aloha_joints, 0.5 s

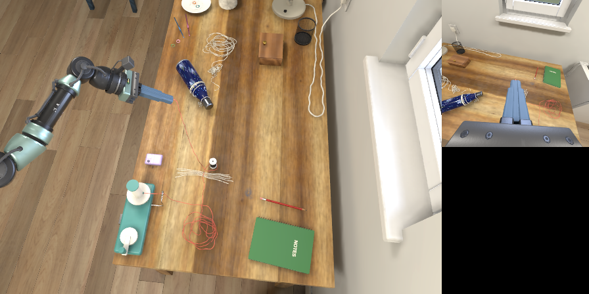R joints 11 59 -108 125 4 -72 -109, 311 416 1156, 48 66 -58, 80 -59 0, 0. Torso joints 833. Camera 839 192 1954, -35 27 -90, 63 78 -1
[0.195, 1.026, -1.889, 2.189, 0.071, -1.259, -1.909, 0.00, 0.833]

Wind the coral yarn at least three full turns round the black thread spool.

[-0.172, 1.031, -1.733, 1.834, 0.082, -1.196, -1.835, 0.00, 0.833]
